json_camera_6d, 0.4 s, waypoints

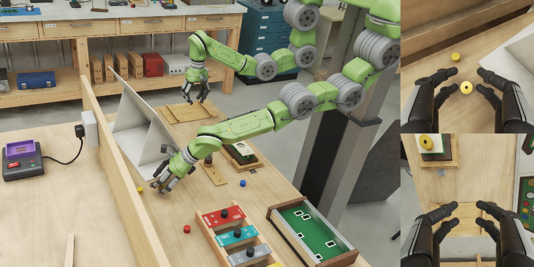R -23 -148 1531, -8 84 54, -91 16 -39, 33, tips 18 -24 147, 18 24 147, -18 24 146, -18 -24 147. L -141 166 1209, -67 59 45, 9 -54 84, 35, tips 18 25 147, 18 -25 147, -18 -25 147, -18 26 147. Base. Camera 837, 8 -84 -54
{"right": {"position": [-0.023, -0.148, 1.531], "rotation": [0.416, 0.523, -0.744, -0.906, 0.165, -0.391], "gripper": 0.033, "thumb": [0.018, -0.024, 0.147], "index": [0.018, 0.024, 0.147], "middle": [-0.018, 0.024, 0.146], "ring": [-0.018, -0.024, 0.147]}, "left": {"position": [-0.141, 0.166, 1.209], "rotation": [-0.735, -0.603, -0.310, 0.085, -0.536, 0.840], "gripper": 0.035, "thumb": [0.018, 0.025, 0.147], "index": [0.018, -0.025, 0.147], "middle": [-0.018, -0.025, 0.147], "ring": [-0.018, 0.026, 0.147]}, "base": [0.000, 0.000, 0.000]}

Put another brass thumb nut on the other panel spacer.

{"right": {"position": [-0.023, -0.148, 1.531], "rotation": [0.416, 0.523, -0.744, -0.906, 0.165, -0.390], "gripper": 0.033, "thumb": [0.019, -0.024, 0.146], "index": [0.018, 0.025, 0.146], "middle": [-0.018, 0.025, 0.146], "ring": [-0.018, -0.024, 0.147]}, "left": {"position": [-0.141, 0.169, 1.210], "rotation": [-0.732, -0.605, -0.312, 0.084, -0.535, 0.841], "gripper": 0.034, "thumb": [0.018, 0.025, 0.147], "index": [0.018, -0.025, 0.147], "middle": [-0.018, -0.025, 0.147], "ring": [-0.018, 0.026, 0.147]}, "base": [0.000, 0.000, 0.000]}
